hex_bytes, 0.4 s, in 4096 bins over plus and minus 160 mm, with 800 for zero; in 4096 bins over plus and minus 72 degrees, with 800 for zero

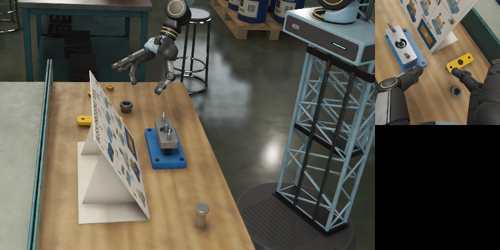R -72 755 1621, -32 80 -51, -91 -13 38, 70, tips 0 -47 176, 30 123 159, 0 45 178, -30 125 157. Camera 928, 4 49 87, 100 -9 0

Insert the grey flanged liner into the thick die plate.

543B527347138B89658B3800800800800800800800800800800800800
